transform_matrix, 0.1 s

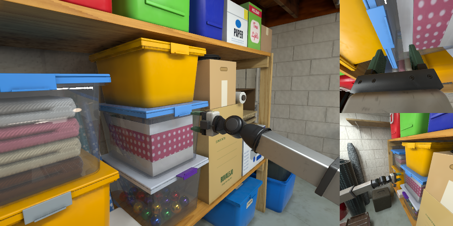R 913 -97 584, 100 2 1, 1 1 -100, 57. Camera 427 523 749, 71 -69 -16, -70 -71 -4
matrix: 0.023 0.012 1.000 0.913 -1.000 0.007 0.023 -0.097 -0.006 -1.000 0.012 0.584; gripper: 0.057

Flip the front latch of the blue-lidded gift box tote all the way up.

matrix: 0.023 0.005 1.000 0.919 -1.000 0.006 0.023 -0.095 -0.006 -1.000 0.006 0.614
